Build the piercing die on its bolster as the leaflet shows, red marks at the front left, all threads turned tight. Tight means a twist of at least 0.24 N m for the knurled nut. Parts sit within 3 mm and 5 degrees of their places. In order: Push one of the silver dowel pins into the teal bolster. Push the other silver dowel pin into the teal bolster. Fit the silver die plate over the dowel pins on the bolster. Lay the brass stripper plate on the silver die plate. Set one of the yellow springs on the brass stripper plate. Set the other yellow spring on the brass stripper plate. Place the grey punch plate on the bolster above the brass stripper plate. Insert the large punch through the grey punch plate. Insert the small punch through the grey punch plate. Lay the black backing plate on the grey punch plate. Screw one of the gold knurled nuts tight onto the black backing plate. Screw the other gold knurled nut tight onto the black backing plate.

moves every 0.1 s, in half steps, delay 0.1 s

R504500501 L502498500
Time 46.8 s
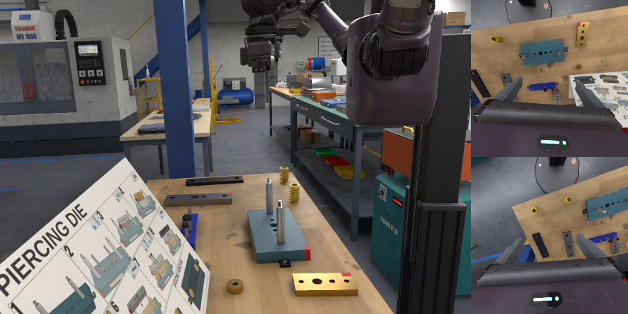C515 R531518548500600500483500401110e575448608 L515523453500600500483500401110e572442402

L503500496
R502498500 L504500488
L502502462
L499506427500502500500
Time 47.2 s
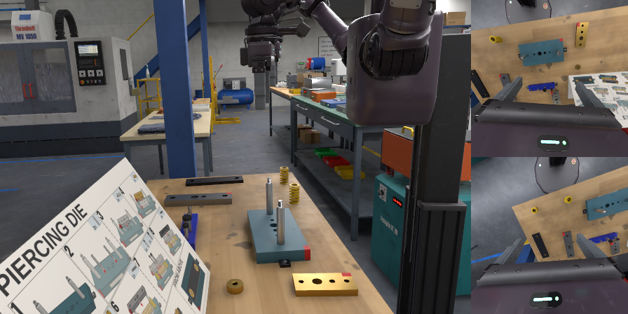C515 R531518548500600500483500401110e575448608 L515523452500600500483500401110e572442402

L497510398500504500500e545508482
L498512380e550504487
L499510387500502502500e537510485
L500508409e523504493
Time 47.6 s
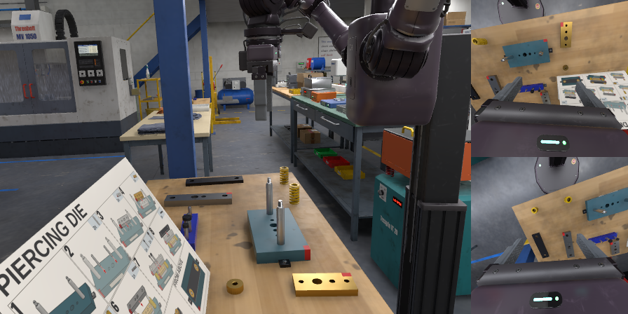C515 R531518547500600500483500401110e575448608 L514526428500600501481501402110e582446397

L498504443e515490510
L500500476e506484517
L501498494e500488512
hold
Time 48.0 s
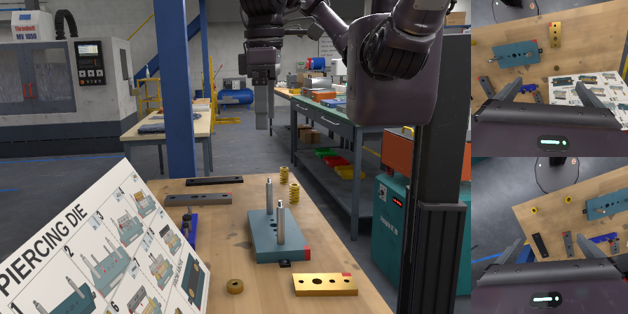C515 R531518547500600500483500401110e575448608 L513527417500600501481501402110e586445397

hold
hold
hold
hold
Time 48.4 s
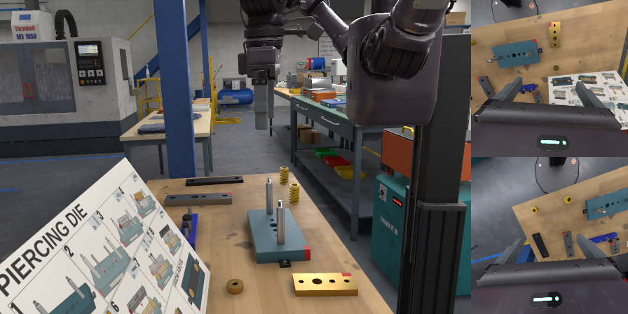C515 R531518547500600500483500401110e575448608 L513527417500600500481500402110e586444397

L506496503
hold
L506498503
R504500503 L504498503500502500500
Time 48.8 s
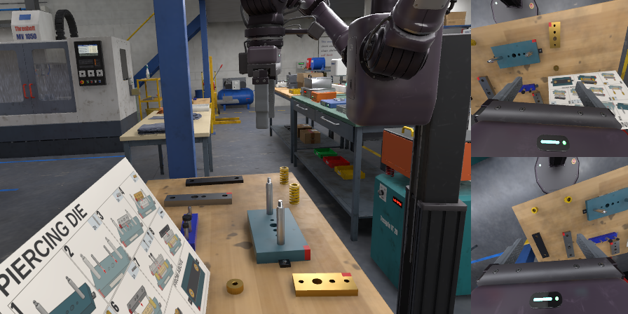C515 R531518548500600500483500401110e575448608 L513527417500600500481500402110e587444397

hold
hold
R502494502 L504494503
R504482503e498484500 L504482503e496482501
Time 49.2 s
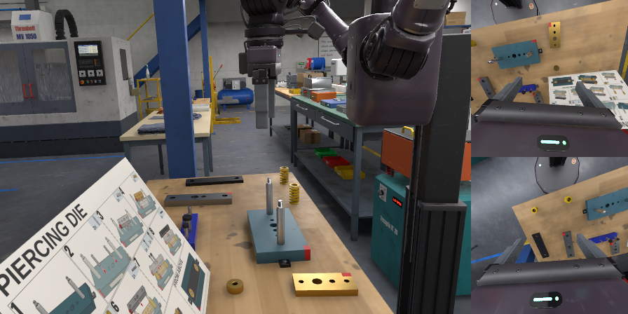C515 R531518548500600500483500401110e575448608 L513527417500600500480500402110e587444397

R504468501e498466500 L504466501e494466499
R504456501e498456498 L504454501e496456501
R504446503e501456496 L504446503e497454506
R504452503e500458498 L504452503e495456503
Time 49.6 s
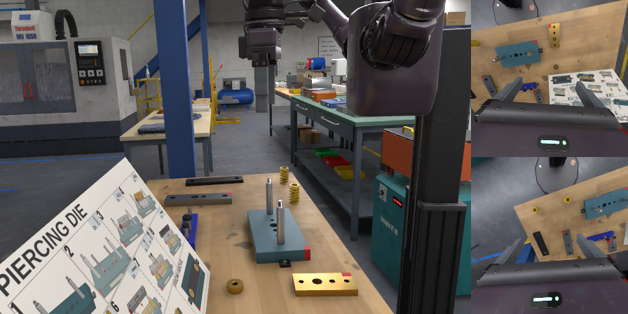C515 R531510548500600500483500401110e575441608 L514518417500600500480500402110e587438398

R504460503e498460500 L502458502e494458501
R502460502e496460499 L502460502e494460501
R502460500e496460499 L502460502e494460501
R504460501e498460500 L504458501e496460499
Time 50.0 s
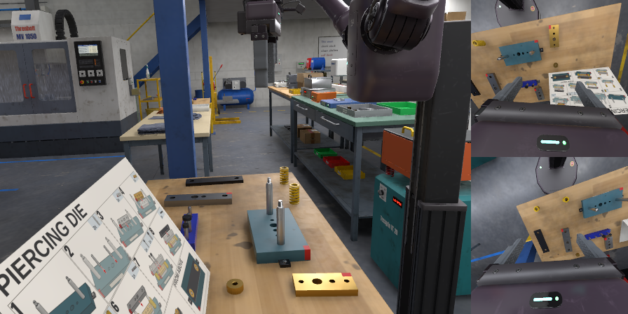C515 R531501548500600500483500402110e575432608 L513510417500600500480500402110e587428398

R504462503e498462500 L504460501e494460499
R504472503e496464501 L504472503e492464497
R504488503e494480501 L504488503e492478497
Le494494499
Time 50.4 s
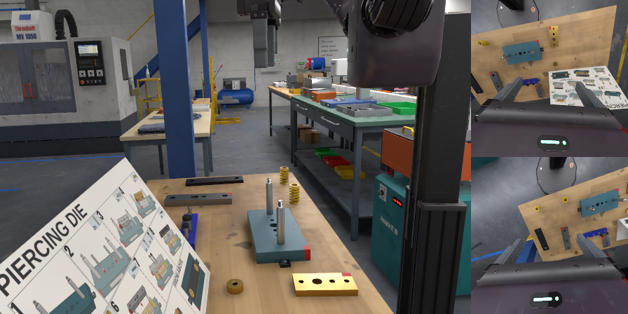C515 R531493548500600500483500401110e575423608 L514502417500600500480500402110e587420398

hold
hold
hold
hold
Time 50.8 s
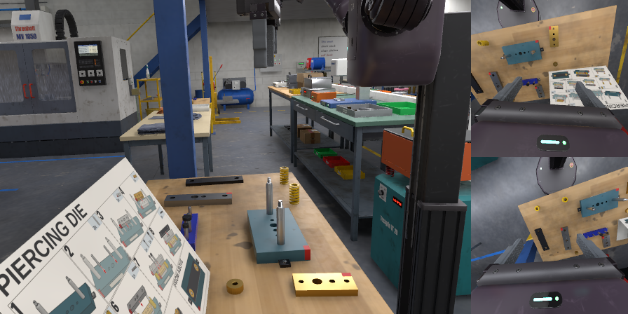C515 R531493548500600500483500401110e575423609 L513502417500600500480500402110e587419397

R504498501 B501504500
B503513500
B505523500
B508532500
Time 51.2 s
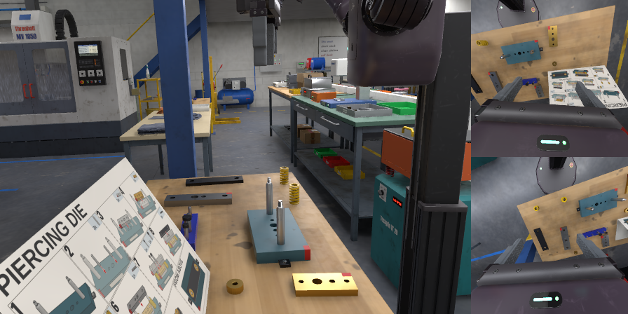C515 R530493546500600499483499401110e574423606 L513501415500600500480500402110e586419395

B510539500
B511546500
B512550500
B512553500
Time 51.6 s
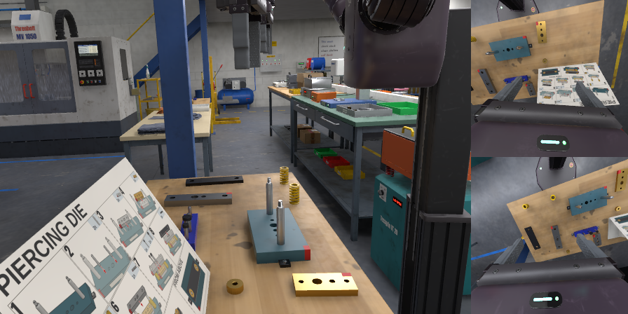C515 R523493530500600500483500401110e567422590 L505502399500600500480500402110e579419379

B512553500
B512553500
B512550500
B511546500
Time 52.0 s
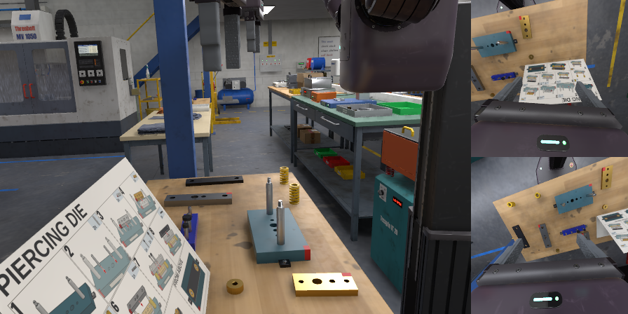C515 R513493504500600500483500401110e558423568 L495502373500600500480500402110e570419357

B510541500
L505496507 B508534500
B506525500
B504516500
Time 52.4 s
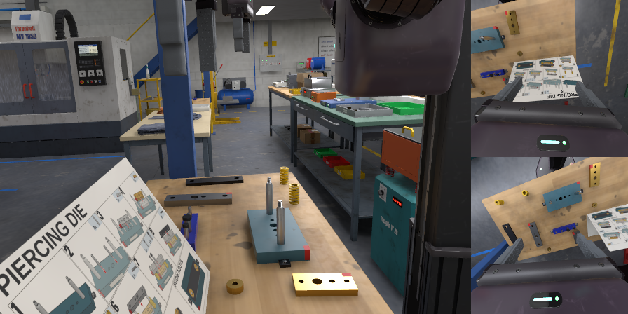C515 R505493487500600500483500401110e550423550 L488502356500600501480501402110e562419339

B501506501
B500501509
B500499526
B500500543
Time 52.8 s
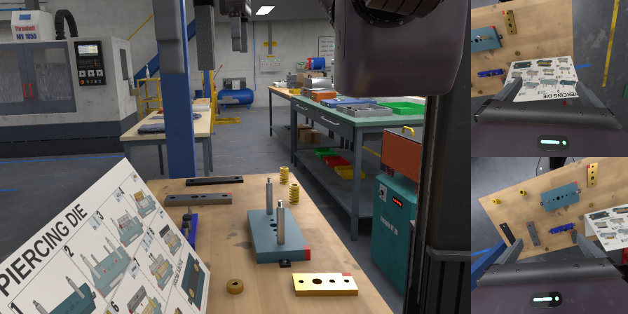C515 R504493484500600500485500401110e548423546 L489501353500600500482500402110e562419335

B500500553
B500501554
B500501546
B500500530
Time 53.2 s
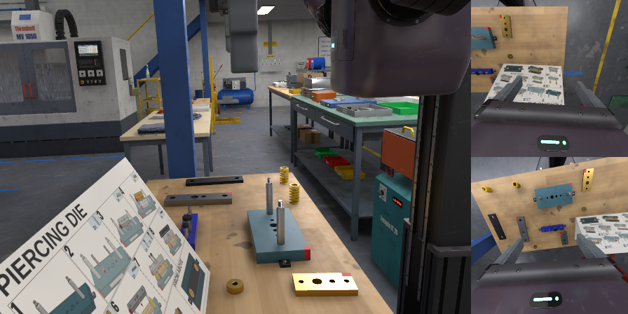C515 R499493472500600500499500400110e532423538 L502502340500600500496500400110e578419332

B500500512
hold
hold
hold
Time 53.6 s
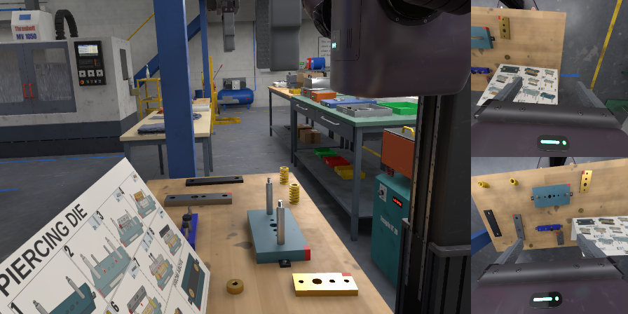C515 R497493467500600500504500400110e527423535 L508502335500600500501500400110e584419332

hold
hold
hold
hold
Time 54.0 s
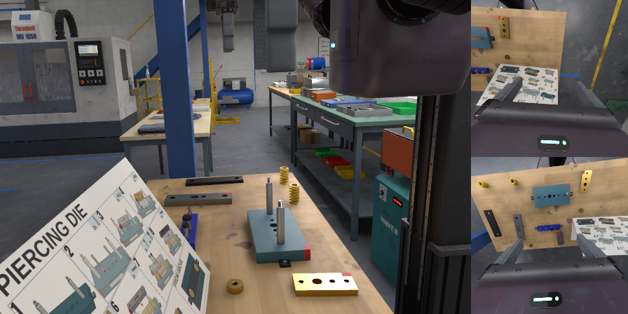C515 R497493466500600500504500400110e527423535 L508502335500600500501500400110e584419332

hold
hold
R500506504500498500460
R495516502500494500460e501496496
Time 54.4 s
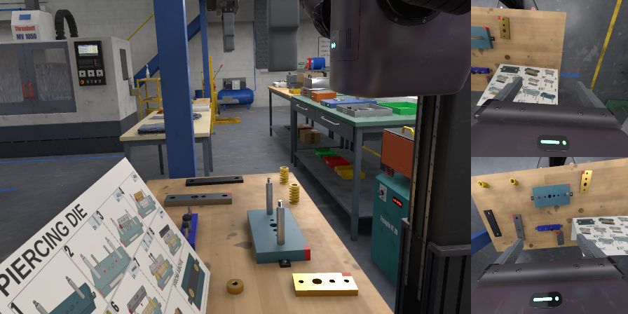C515 R497493467500600500504500400110e527423535 L508502335500600500501500400110e584419332

R485544505500484500460e507490494
R474570512500472500500e498498495
R464594516499460502460e474516495
R457608518499450502460e454538497
